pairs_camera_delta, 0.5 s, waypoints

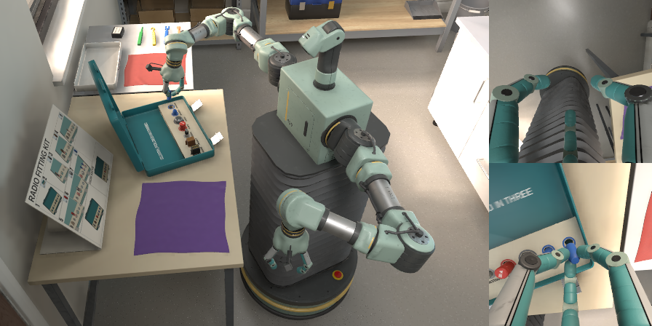R -304 -287 1844, -22 62 75, 42 -63 65, 11, tips 0 -10 146, 16 9 146, -12 6 146. L 118 266 1238, -2 68 73, -94 25 -25, 64, tips 0 40 147, 34 -20 147, -34 -20 147. Base. Camera 1259, 2 -68 -73

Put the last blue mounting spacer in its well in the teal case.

R: position x=+1 y=+19 z=+17 rotation rx=+0.5 ry=-2.9 rz=-2.9 grip=-11 thumb thumb_x=+0 thumb_y=+12 thumb_z=-6 index index_x=-16 index_y=-9 index_z=-9 middle middle_x=+16 middle_y=-8 middle_z=-9 | L: grip=+1 thumb thumb_x=+0 thumb_y=+0 thumb_z=+0 index index_x=+0 index_y=+0 index_z=+0 middle middle_x=+0 middle_y=+0 middle_z=+0 | base forward=+0 left=+0 turn_left=+0.0
